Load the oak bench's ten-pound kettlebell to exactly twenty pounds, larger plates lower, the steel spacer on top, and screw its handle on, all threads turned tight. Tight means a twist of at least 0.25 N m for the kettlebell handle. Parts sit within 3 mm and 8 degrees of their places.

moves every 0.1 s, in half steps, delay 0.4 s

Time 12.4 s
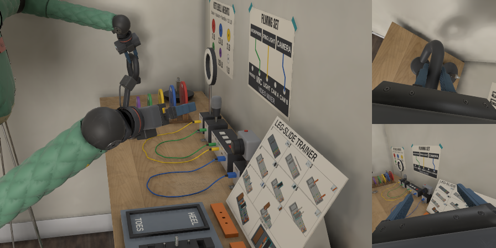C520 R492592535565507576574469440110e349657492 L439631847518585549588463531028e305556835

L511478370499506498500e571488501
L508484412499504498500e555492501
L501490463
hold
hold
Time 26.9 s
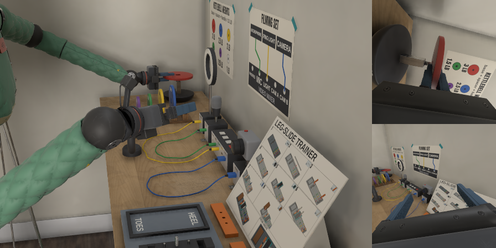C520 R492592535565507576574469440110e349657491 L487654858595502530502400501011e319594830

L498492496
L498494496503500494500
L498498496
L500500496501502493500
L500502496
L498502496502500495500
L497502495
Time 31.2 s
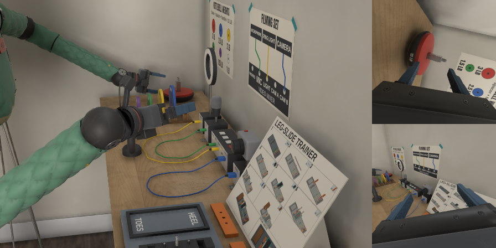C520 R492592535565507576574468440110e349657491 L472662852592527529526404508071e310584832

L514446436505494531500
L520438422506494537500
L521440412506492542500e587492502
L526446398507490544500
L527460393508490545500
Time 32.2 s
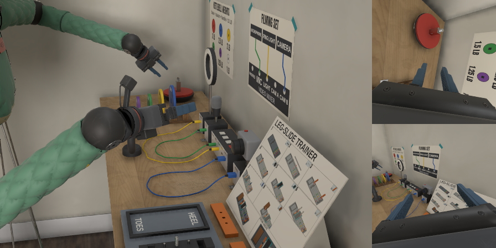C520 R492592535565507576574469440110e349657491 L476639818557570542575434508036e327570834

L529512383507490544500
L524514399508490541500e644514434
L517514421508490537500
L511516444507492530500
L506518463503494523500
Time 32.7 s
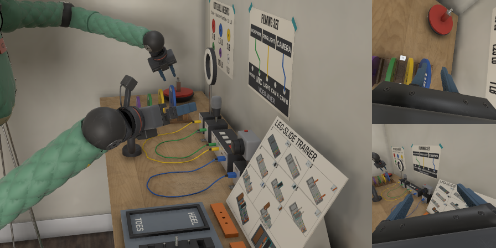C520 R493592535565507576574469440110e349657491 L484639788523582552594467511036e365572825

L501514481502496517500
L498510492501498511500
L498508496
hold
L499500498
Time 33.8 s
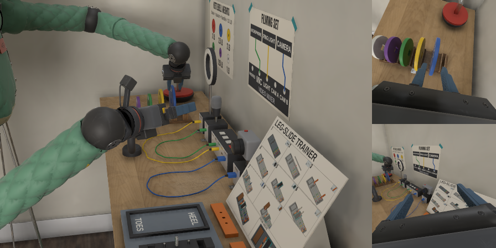C520 R492592535565507576574469440110e348657491 L488645770490581558598500518036e393575810

L492538527
L490546532
L492546531503500501500
L493534522
L495520512500500500464
L497508504
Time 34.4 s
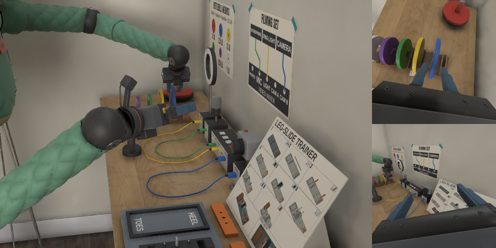C520 R492592535565507576574469440110e349657491 L488650773490581558598500518036e391577811

hold
hold
L498498496
L498486496
L499470498502500499500
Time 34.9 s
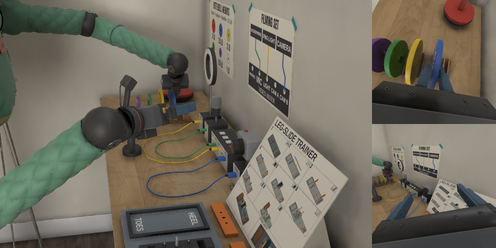C520 R492592535565507576574469440110e348657491 L486658779489581558598500518011e389580812

L499438503503500496500e506480499
L497414508504500491500e494464510
L498396526508500476500
L496404548512498462500
L497414572512498451500
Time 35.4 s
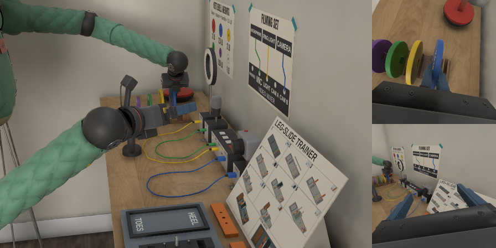C520 R493592535565507576574469440110e349657491 L486656780490581557598500518011e388579813

L495434584514498445500
L496456590513498443500
L497474597513498443500e414510529
L497490601513500443500e422512523
L497500606515498442500
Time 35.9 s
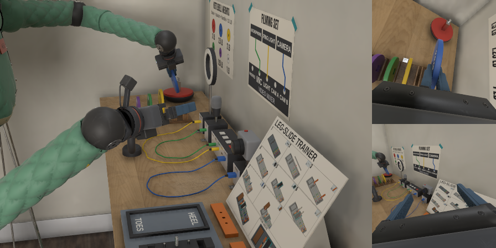C520 R492592535565507576574469440110e348658491 L486634791514577562594470517011e375570822

L497512606515498442500
L498520603515498442500
L498534603515498442500
L498542598513498443500e482546496
L500548595513500443500e504548491
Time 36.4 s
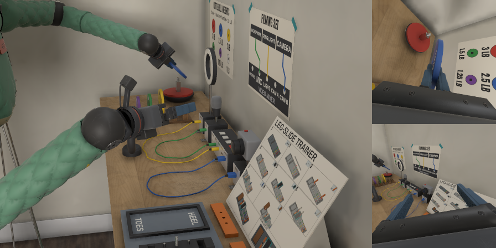C520 R492592535565507576574469440110e349658491 L487631818548555569566426513011e350570830

L500546586513500448500
L498544569512498458500
L496536552508498469500
L497530533506500477500
L498522517503500485500
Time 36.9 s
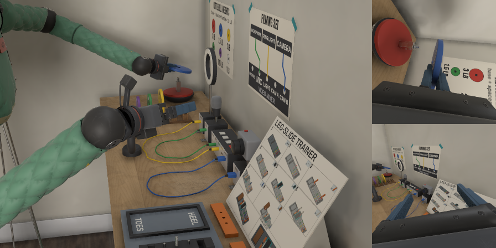C520 R492592535565507576574468440110e349657491 L488642844566519572522403505011e338578832

L498516505
L498510501504498495500
L499504498
L499502498
L499498498
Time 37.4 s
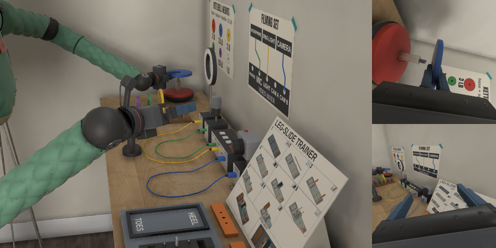C520 R492592535565507576574469440110e348657491 L488651854568502573502400502011e339587830

L498498496
hold
hold
L499492498
hold
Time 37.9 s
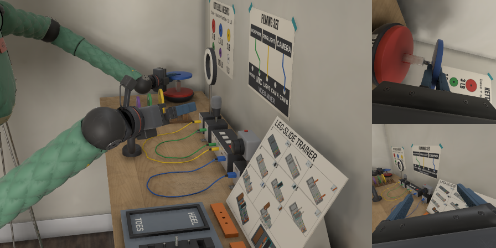C520 R492592535565507576574469440110e348657491 L488654855568502574501400501011e340589829

hold
L498494496
L496496497
L496500497504500495500
L497502499506500495500
L497502499506500495500
L497502499506500495500
L496502497
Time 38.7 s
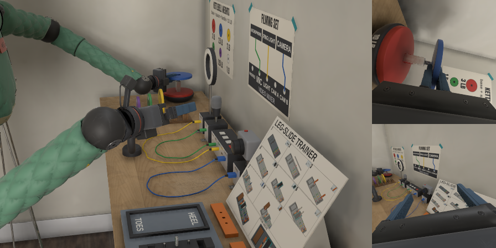C520 R492592535565507576574469440110e348657491 L488654855568502574501400501011e340589829

L498504496
L499504498
L499504498e533516489
L496504497
L498502496
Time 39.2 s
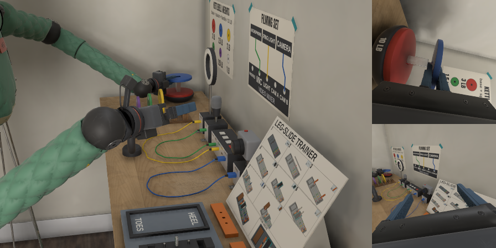C520 R492592535565507576574469440110e348657491 L488657855568499574499400499011e341591829

L498502496
L499502498
L499504498
L498504496
L498504496
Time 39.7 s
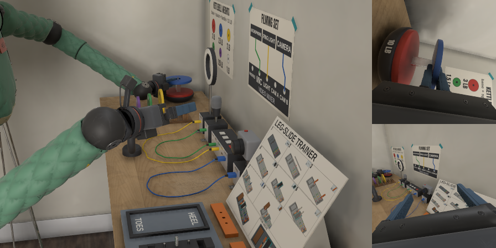C520 R492592535565507576574469440110e348657491 L488660855568499574499400499011e342591828

L498504496
L498502496
L498498496
L499496498
L499494498
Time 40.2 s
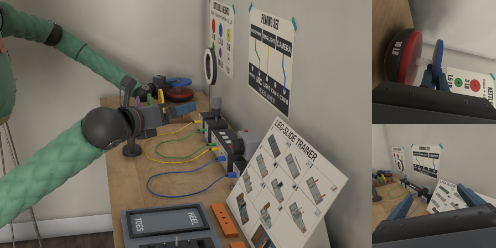C520 R492592535565507576574469440110e348657491 L488662855568499574499400499011e343593828

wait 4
L499490498
L499488498
hold
L499492498504500495500
hold
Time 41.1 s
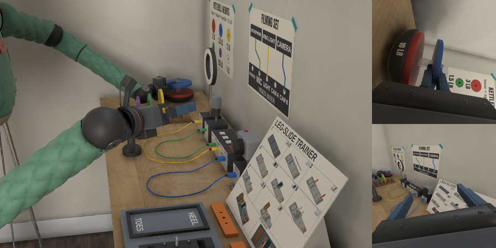C520 R492592535565507576574469440110e348657491 L488664855568499574499400499011e344593827

L499496498500500500538
hold
hold
hold
hold
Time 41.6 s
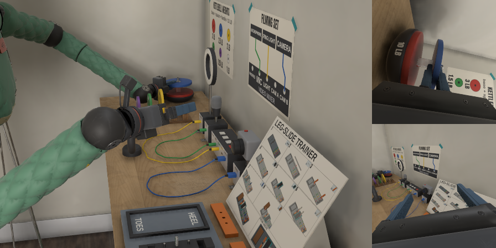C520 R492592535565507576574469440110e348657491 L488663855568498574498400498011e344593827

hold
L498498496
L495496494500500500500
L490496489496500505500
L482496478489500510500
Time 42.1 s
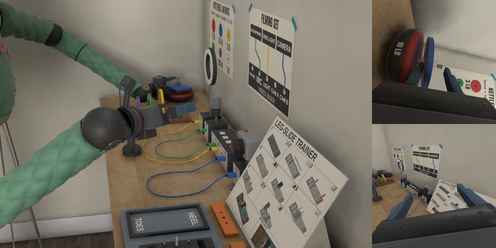C520 R492592535565507576574469440110e349657491 L488663855568499574499400500050e344593828

L471498466485500515500
L460498453482500516500
L453494445479500520486
L455482440479500525500e484472508
L462464432479500529500e487464509
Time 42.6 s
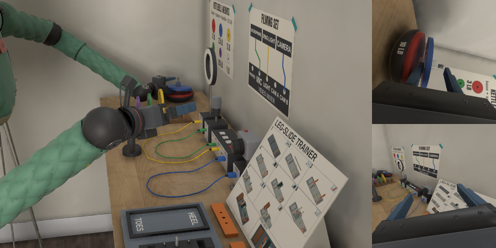C520 R492592535565507576574469440110e349657491 L487664854568504574503400503050e342592828

L476446429484502533500e499464507
L490428424489504540500
L498414424493506542500
L502410422494506544500
L505406414494506544500
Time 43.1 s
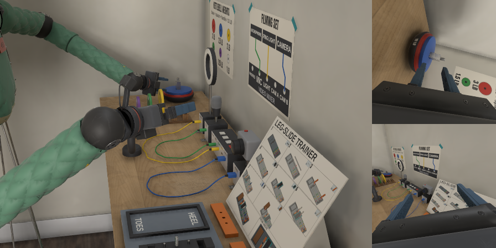C520 R492592535565507576574468440110e348657491 L477660841564530571522405520036e332583832

L505416411496504543500e565472495
L506426400496506545500e583474490
L507440393496506545500
L507458384496506543500
L506472377495504546500
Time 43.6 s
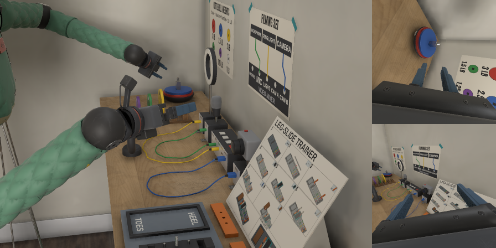C520 R492592535565507576574469440110e349657491 L475640822551556565555420525036e334573833

L506494382495504546500e621502464
L506514386496506545500e617504461
L503536399496506543500
L499556412496506543500
L498566436496504540500
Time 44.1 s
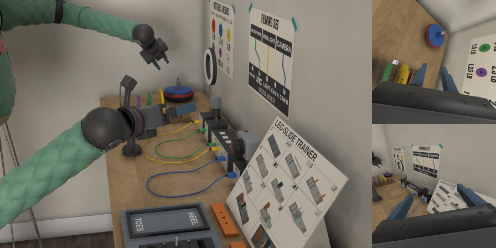C520 R492592535565507576574469440110e349657491 L476626795530573561582448523036e355568829

L494572454496504536500
L494562471496502527500
L493548483497502520500
L496532493498502513500
L495518498499502507500
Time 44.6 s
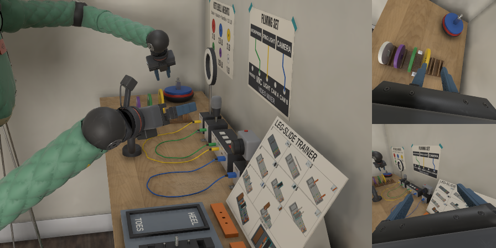C520 R492592535565507576574469440110e349658491 L477636772503581558596483520036e379571819

L496506502
L497502499501500502500
hold
hold
hold
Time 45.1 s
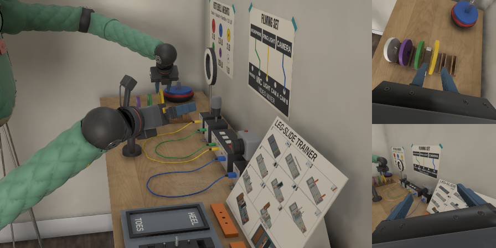C520 R492592535565507576574469440110e349658491 L476648769490582556598499518036e385576815

hold
L498500496
L498502496
hold
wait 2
L498504501
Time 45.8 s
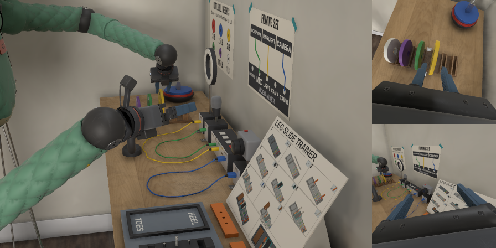C520 R492592535565507576574469440110e349658491 L476648769490582557598500518036e385576815

L497512506
L494526514
L493536522e494512501
L492542527
L493538526
L494532519
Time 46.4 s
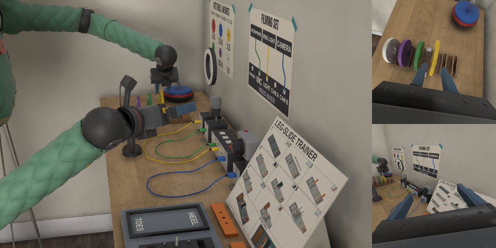C520 R492592535565507576574469440110e349658491 L476650770490582557598500518036e385577815

L496518509500502500464
L496508502
hold
hold
L498496496
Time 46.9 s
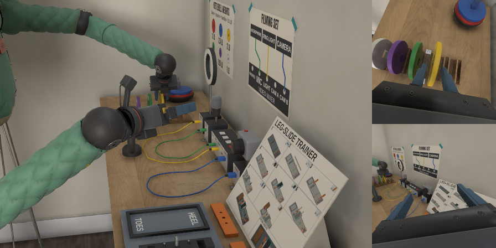C520 R492592535565507576574469440110e349657491 L474659776490582557598500518036e382579817

L498484496
L499466498499500498500
L501434502502500495500
L499402507505500488500
L502382526508500473500e465456523
L504376546510498459500e443458530
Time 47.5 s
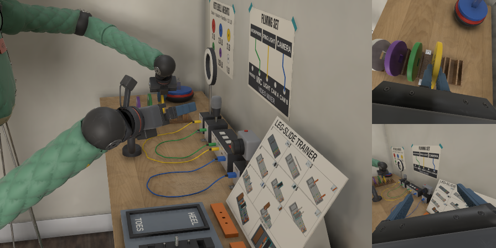C520 R492592535565507576574469440110e349657491 L474660777490582556599500517011e381579817

L505384565511498449500e422462536
L507392578513498443500
L509420590515498442500
L514446603515498442500
L518478615515498442500
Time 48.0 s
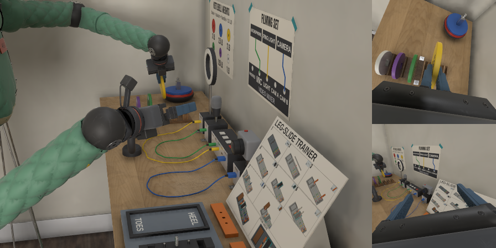C520 R492592535565507576574469440110e348657491 L475638783504581558597482517011e371570823

L518498624514498441500e428520513
L517520622514498441500e441526508
L516536616513500443500e461532503
L514556603513500448500
L513568597513498448500
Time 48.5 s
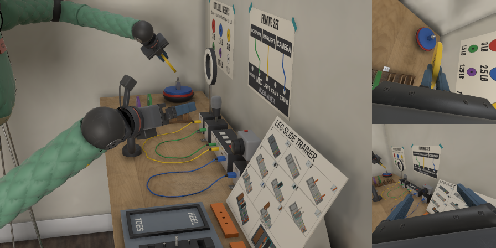C520 R492592535565507576574469440110e349657491 L479621807541563566576436514011e347566831

L513576588511498449500
L514574583511500451500
L509568570510500459500
L506556554508500469500e548554484
L503542535506498477500
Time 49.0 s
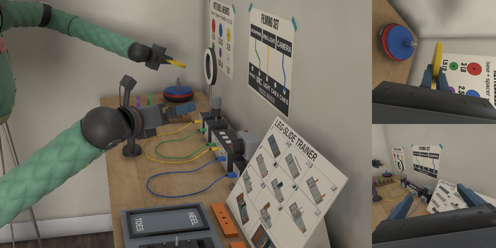C520 R492592535565507576574469440110e348657491 L485632837564529571535407507011e334574833

L502532521505498484500
L500522509
L498516501
L497508499
L496504497
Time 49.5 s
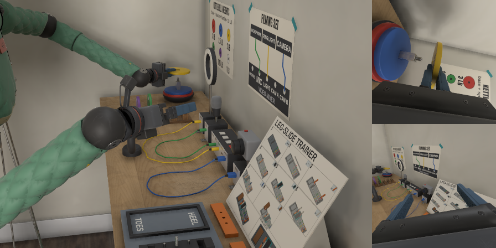C520 R492592535565507576574469440110e349658491 L488648854569504572504400501011e337584831

L499500498
L499498498
hold
hold
hold
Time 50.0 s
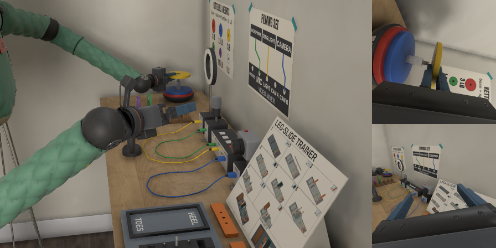C520 R492592535565507576574469440110e349657491 L488653855569502572501400501011e339587830

hold
hold
L498492496
hold
hold
L499494498504500495500
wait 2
L498494496
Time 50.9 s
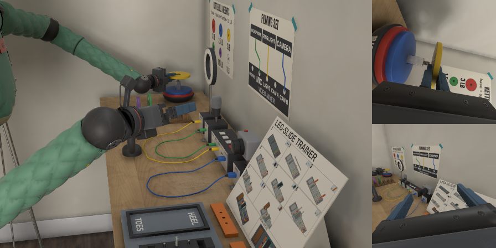C520 R492592535565507576574469440110e349657491 L488653855569502572502400501011e339588830

L498496496
L498500496504500495500
L499504498
L498506496504500495500
L498506496
L498506496
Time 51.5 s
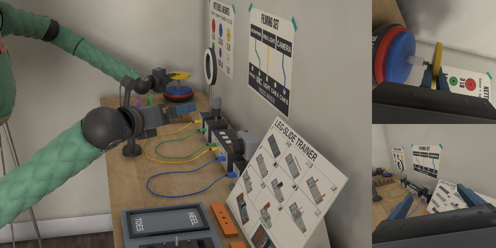C520 R492592535565507576574469440110e349657491 L488654855569501572501400500011e340588830

L499504498
L498502496
L498504496
L499504498
L499504498
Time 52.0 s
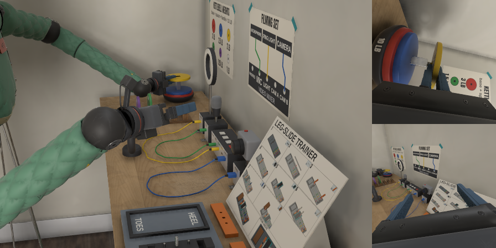C520 R492592535565507576574469440110e349657491 L488657855569499572499400499011e341590829

L498504496
L498506496
L498506496
L496506497e530518489
L496504497e530516489
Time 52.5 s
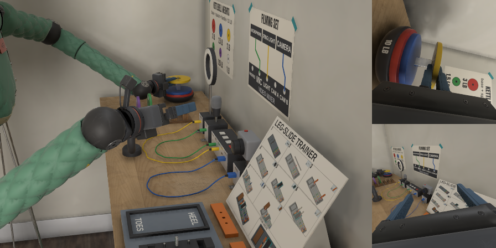C520 R492592535565507576574469440110e349657491 L488659855569499572499400499011e342591828

L499502498
L499502498
L499500498
L498498496
hold
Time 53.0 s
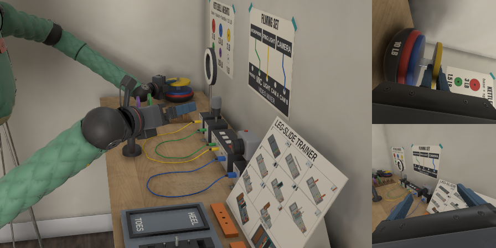C520 R492592535565507576574469440110e348657491 L488662855569499572499400499011e343592828

hold
hold
L499496498502500499516
hold
hold
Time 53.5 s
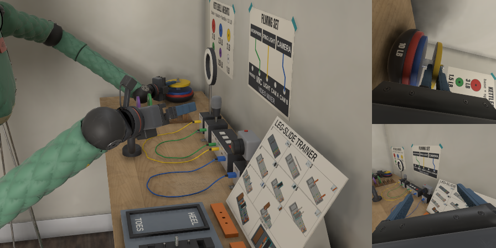C520 R492592535565507576574469440110e348657491 L488664855569499572499400499011e343593828

hold
hold
hold
L497496495498500501500
L494496492496500505500
L486496482491500509500
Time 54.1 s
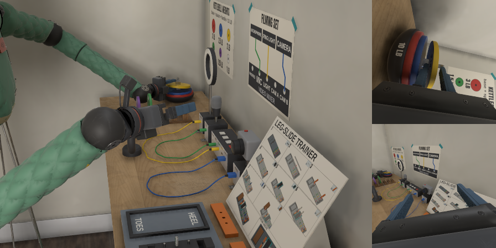C520 R492592535565507576574469440110e348657491 L488664855569499572499400499028e343593828

L473498471487500514500
L462498457481500519500
L451494445478500523500
L451484433476500528508
L457468423479502534500e485462510
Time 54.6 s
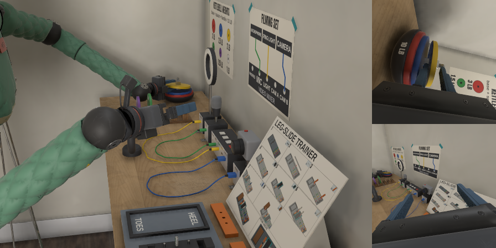C520 R492592535565507576574469440110e348657491 L487664853569505572504400504028e342592828

L468454413483502541500
L477442406488504547500
L484436397491506552500
L487440394492506554500
L487450385493508556500e567478494
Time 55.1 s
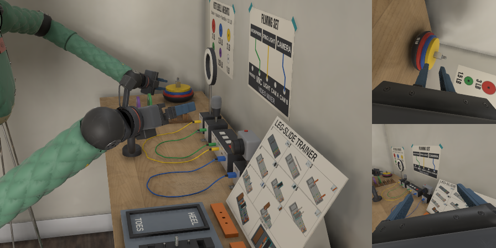C520 R492592535565507576574468440110e348657491 L475660838564534568527406522027e332583832

L487466380495508555500e585484489
L486482374495508555500
L486498370495506555500
L485506368495506555500
L482512372495506555500e619510464
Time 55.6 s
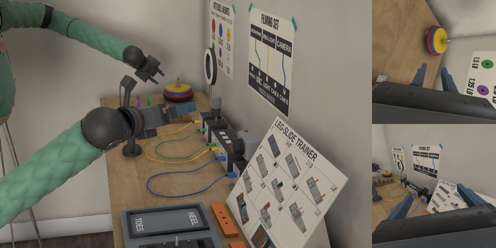C520 R492592535565507576574469440110e349657491 L471646812545564562567430524036e336574833

L481516386494506553500
L482518406494506548500
L483522430496504540500
L487520455498504530500
L491518473499502523500
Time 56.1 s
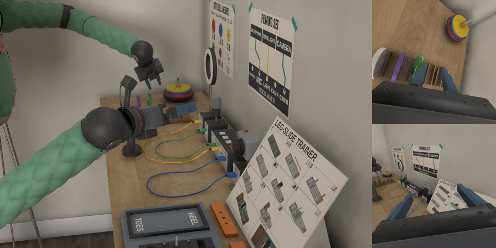C520 R492592535565507576574469440110e349657491 L466646781514581557593469521036e360573827

L494514489499502514500
L495508496499500507500
L496502497499500503500
hold
hold
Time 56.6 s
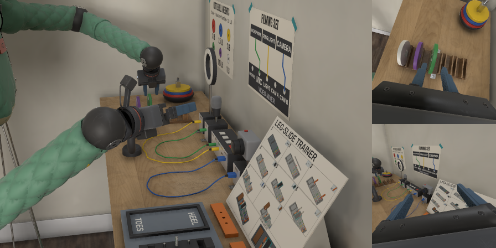C520 R492592535565507576574469440110e349657491 L463651768492583555598498518036e377576820

hold
L499500498
hold
L499502498
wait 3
L497502499
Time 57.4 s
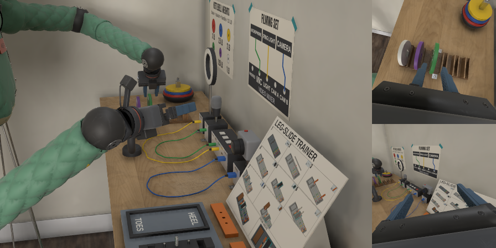C520 R492592535565507576574469440110e349657491 L463652768490583555598500518036e377576819

L497510504
L495522512
L494530519
L493536522
L494536519
L494526514
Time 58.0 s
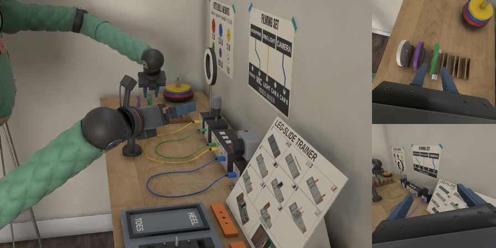C520 R492592535565507576574469440110e349657491 L463654769490583555598500518036e377577820

L497516508500500500464e504508495
L499506503e509502495
hold
hold
hold
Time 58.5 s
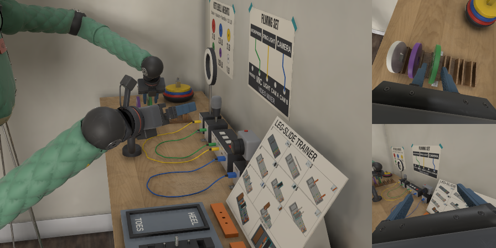C520 R492592535565507576574469440110e349657491 L462662774490583555598500518036e374580821

hold
L498496496
L498484496
L499468498
L501438502503500496500
L502412508504500491500
